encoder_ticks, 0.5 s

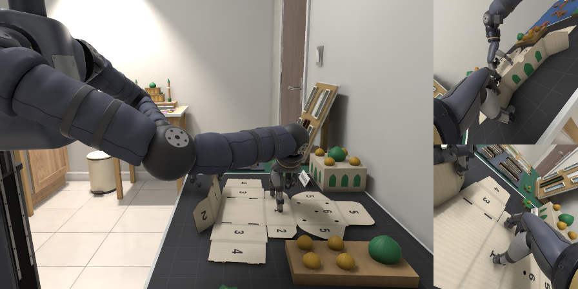R joints 59 4 -56 47 77 -65 -56, 620 39 18, 0 1 -100, 12 99 1, 81, tips 15 -1 125, 24 94 125, 6 94 125, -10 40 66, -22 39 59. L joints 36 60 -78 129 -9 -42 71, 437 125 42, 34 -19 -92, -80 46 -39, 39, tips 15 -9 115, 15 -84 116, 6 -43 74, -10 -40 66, -21 -39 60. Torso joints 676. Base. Camera 414 -756 378, 5 97 -24, 100 -6 -2
2719,2091,1405,2583,2929,1305,1413,81,15,-1,125,24,94,125,6,94,125,-10,40,66,-22,39,59,2453,2735,1164,3520,1943,1565,2853,39,15,-9,115,15,-84,116,6,-43,74,-10,-40,66,-21,-39,60,676,0,0,2048

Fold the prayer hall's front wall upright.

2710,2059,1412,2503,2934,1329,1355,80,15,0,124,24,94,125,7,95,125,-10,40,65,-21,39,59,2458,2732,1163,3510,1952,1571,2850,39,15,-9,115,15,-83,115,7,-44,74,-10,-40,66,-21,-38,61,675,0,0,2048
